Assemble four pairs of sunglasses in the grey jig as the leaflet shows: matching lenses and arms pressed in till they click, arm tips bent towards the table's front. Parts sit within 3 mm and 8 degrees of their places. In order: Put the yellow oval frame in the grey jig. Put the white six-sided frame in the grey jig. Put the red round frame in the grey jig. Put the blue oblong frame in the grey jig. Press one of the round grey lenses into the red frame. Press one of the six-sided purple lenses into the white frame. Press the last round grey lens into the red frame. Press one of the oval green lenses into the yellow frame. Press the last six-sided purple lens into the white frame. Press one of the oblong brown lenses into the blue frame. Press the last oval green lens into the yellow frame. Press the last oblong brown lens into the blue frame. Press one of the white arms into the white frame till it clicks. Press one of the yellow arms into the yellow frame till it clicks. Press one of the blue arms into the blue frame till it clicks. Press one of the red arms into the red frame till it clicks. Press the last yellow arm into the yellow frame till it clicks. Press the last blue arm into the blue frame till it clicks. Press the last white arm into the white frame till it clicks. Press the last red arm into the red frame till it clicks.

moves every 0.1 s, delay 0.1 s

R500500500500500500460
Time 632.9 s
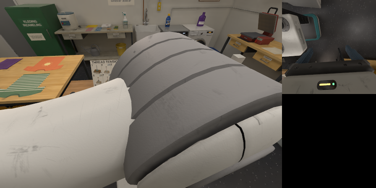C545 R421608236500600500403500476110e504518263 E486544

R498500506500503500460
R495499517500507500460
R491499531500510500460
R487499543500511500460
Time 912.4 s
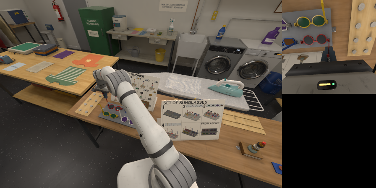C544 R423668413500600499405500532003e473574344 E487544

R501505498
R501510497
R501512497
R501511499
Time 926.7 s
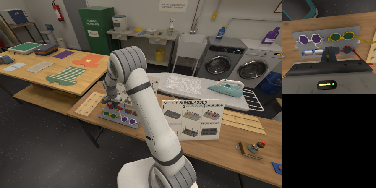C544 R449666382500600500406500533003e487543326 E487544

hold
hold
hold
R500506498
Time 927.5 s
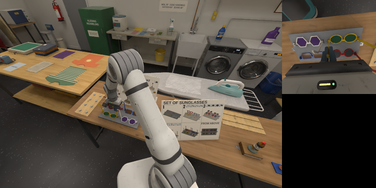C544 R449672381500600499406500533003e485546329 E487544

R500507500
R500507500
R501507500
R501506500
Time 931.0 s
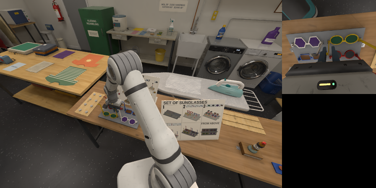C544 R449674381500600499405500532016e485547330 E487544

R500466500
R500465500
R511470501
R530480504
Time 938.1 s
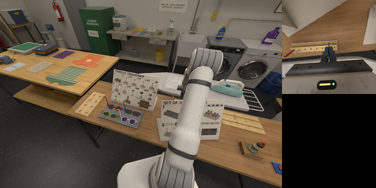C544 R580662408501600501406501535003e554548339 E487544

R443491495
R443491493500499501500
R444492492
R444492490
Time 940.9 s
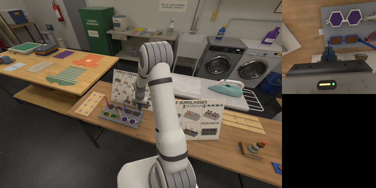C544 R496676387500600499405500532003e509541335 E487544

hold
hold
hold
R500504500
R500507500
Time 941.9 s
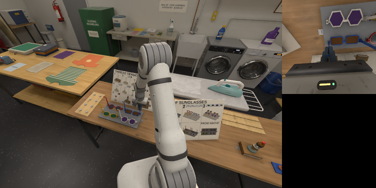C544 R496677388500600499405500532003e509543337 E487544

R500502500
R500499500
R500497500
R500496500
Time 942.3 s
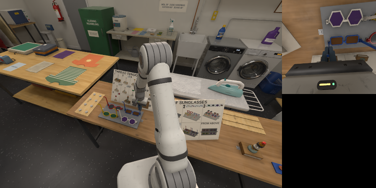C544 R496676387500600499405500532003e509542336 E487544

hold
hold
hold
R500502500
R500503500
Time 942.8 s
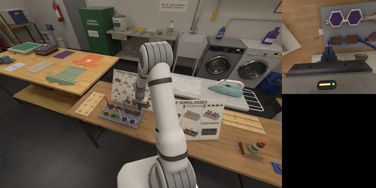C544 R496676387500600499405500532003e509542335 E487544

hold
hold
hold
R500500499500500500513
hold
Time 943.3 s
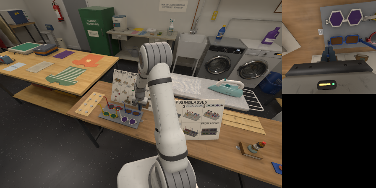C544 R496676387500600499405500532003e509542336 E487544

R500500500
hold
hold
hold
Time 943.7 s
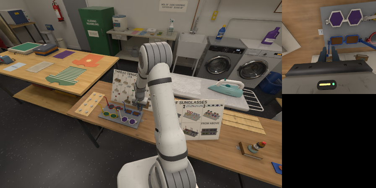C544 R496677387500600499405500532016e509542336 E487544

R500494500
R500483500
R500472500
R500467499
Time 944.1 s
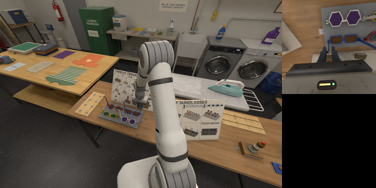C544 R496672387500600499405500532016e510541334 E487544

R500465500
R500465500
R512470502
R532479504
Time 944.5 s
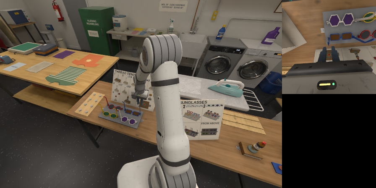C544 R496658387500600499405500532016e512534326 E487544

R550489506500501500500
R557496507
R558499507501501500500
R559500507
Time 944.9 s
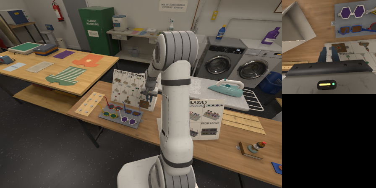C544 R516653390499600499406500533016e520531323 E487544

R560500507
R559500508
R559500508500501499500
R559500507501501499500
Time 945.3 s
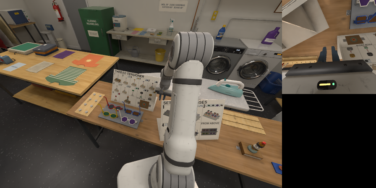C544 R541653392499600500406499533016e532532324 E487544

R559500507
R559500507
R559501508500501499500
R559501508
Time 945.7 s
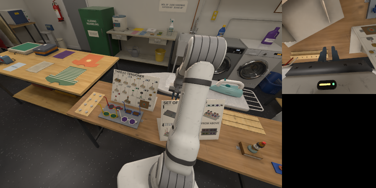C544 R565653395499600500406499534016e543535327 E487544

R559500507
R559500507501501499500
R559500507
R558500508
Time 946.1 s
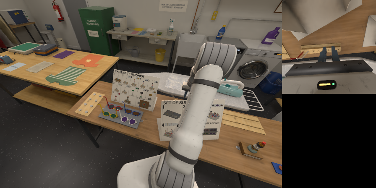C544 R590654398500600501406500535016e555540330 E487544

R558500508
R559500507501500499500
R556502506501501499500
R550504506
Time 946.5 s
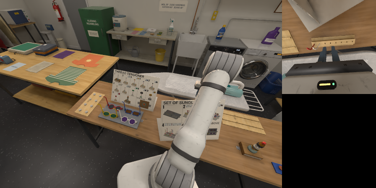C544 R615654401500600502407500536016e567549332 E487544

R538507505
R523511503
R510511501
R503506501
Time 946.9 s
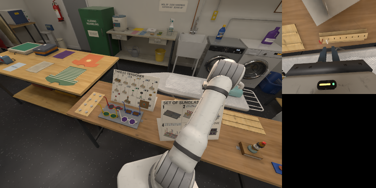C544 R628657403501600502407500536016e576558335 E487544

R501501501
hold
hold
R500507500
R500516500
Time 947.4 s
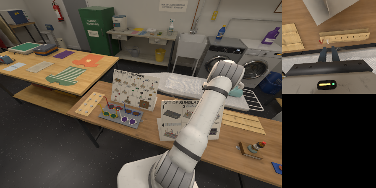C544 R629658403501600502407500536016e577560336 E487544

R499527499
R500533500
R500534500
R500530500
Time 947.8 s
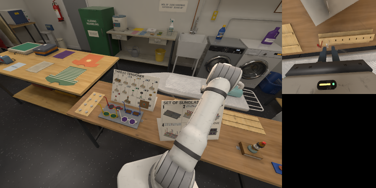C544 R629668403501600502407500536016e579564338 E487544

R500523500
R499517500
R500509500
hold
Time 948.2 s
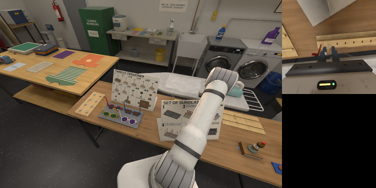C544 R629678403501600502407500536016e580569340 E487544

hold
hold
R500500500501500500484
hold
R500499499500500500500
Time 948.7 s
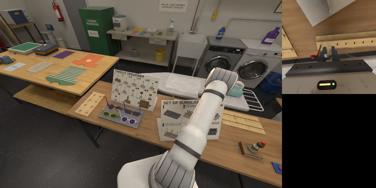C544 R629679403501600502407500536015e581570340 E487544

hold
R500500500
hold
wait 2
R500492500
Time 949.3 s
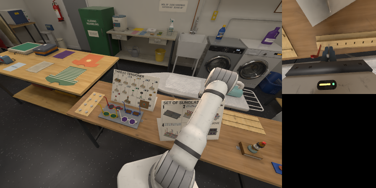C544 R629679403501600502407500536003e581569340 E487544

R500484500
R500478500
R497477501
R484476508
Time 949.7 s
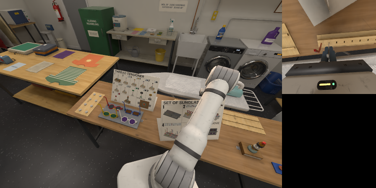C544 R629672403501600502407500536003e580567339 E487544

R467477515
R455482520
R450488520499499501500
R448492516
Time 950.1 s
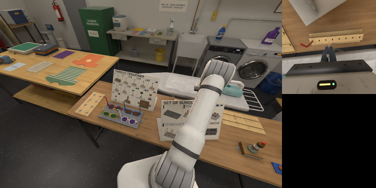C544 R615664409501600502407501536003e572560340 E487544

R447491512
R446490503
R446490496
R446490490
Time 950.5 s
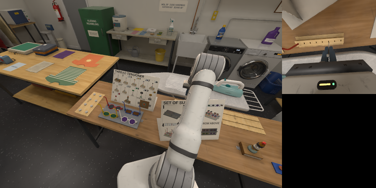C544 R593661413501600502407500536003e561554341 E487544

R447490486499500500500
R448490484
R448490483499499501500
R448490482
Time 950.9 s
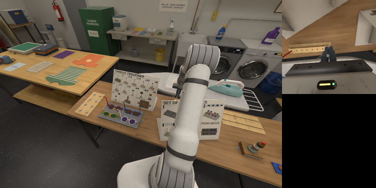C544 R570657408501600501407501536003e549544336 E487544

R448490481
R448490480
R449490480
R450490478
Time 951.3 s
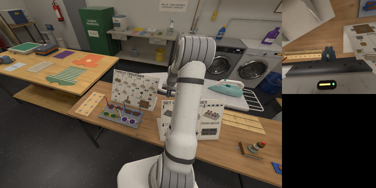C544 R549653400501600501406500535003e538536330 E487544

R451490476499499501500
R451490474
R451491474
R452494473499500500500
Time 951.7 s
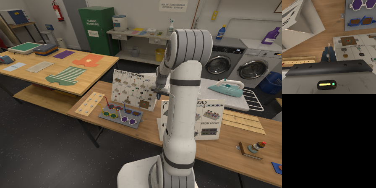C544 R528649390500600500406500534003e528530321 E487544

R452498473
R453507474
R455516475499499501500
R458525476
